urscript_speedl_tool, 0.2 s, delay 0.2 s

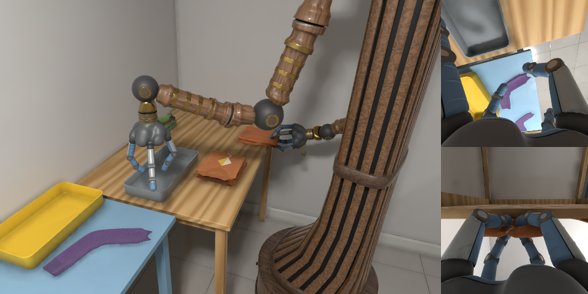R 299 766 1545, -90 31 32, -44 -67 -59, 20, tips 0 -21 174, 18 -1 172, -1 18 172, -17 0 171. L -223 587 948, 1 100 0, 98 0 19, 54, tips 0 37 179, 146 0 157, 0 -37 178, -142 0 161. Base. Camera 1580, 1 47 88, 100 -2 0

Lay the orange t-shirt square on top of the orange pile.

speedl(in_tool([0.000, 0.000, 0.000, 0.00, 0.00, 0.00]), a=5) # right
rq_move(255) # right
set_thumb([0.000, 0.016, 0.001]) # right
set_index([-0.016, 0.002, 0.000]) # right
set_middle([0.004, -0.014, -0.002]) # right
set_ring([0.017, 0.001, 0.000]) # right
speedl(in_tool([0.000, 0.000, 0.000, 0.00, 0.00, 0.00]), a=5) # left
rq_move(184) # left
set_thumb([0.000, 0.000, 0.000]) # left
set_index([0.000, 0.000, 0.000]) # left
set_middle([0.000, 0.000, 0.000]) # left
set_ring([0.000, 0.000, 0.000]) # left
set_base([0.000, 0.000, 0.00])
